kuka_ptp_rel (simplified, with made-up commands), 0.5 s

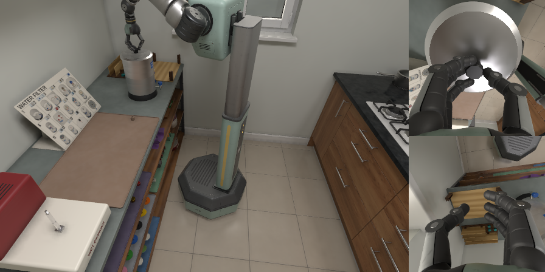R joints 143 66 -138 117 -84 18 27, 437 -404 1221, 0 -1 -100, -28 96 -1, 25, tips 0 -23 145, 23 21 147, 0 21 146, -23 20 146. L joints 121 -5 -137 78 -47 42 -155, 586 -3 1170, -4 0 -100, -87 -50 3, 28, tips 0 19 144, 23 -10 143, 0 -26 147, -23 -11 144. Torso joints 918. Base. Camera -408 1148 1723, 30 -69 -66, -91 -42 3

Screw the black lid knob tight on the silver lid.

R: PTP_REL {A1 0.09, A2 0.13, A3 -0.02, A4 0.09, A5 -0.07, A6 -0.04, A7 -0.02}
L: PTP_REL {A1 0.17, A2 -0.06, A3 0.13, A4 0.11, A5 -0.06, A6 0.05, A7 0.14}
L: GRIP(30.5)
L: SET_thumb({thumb_x 0.0, thumb_y 14.6, thumb_z 4.3})
L: SET_index({index_x 0.0, index_y -1.1, index_z 1.1})
L: SET_middle({middle_x 0.0, middle_y -18.8, middle_z 5.0})
L: SET_ring({ring_x 0.0, ring_y 0.4, ring_z -0.7})
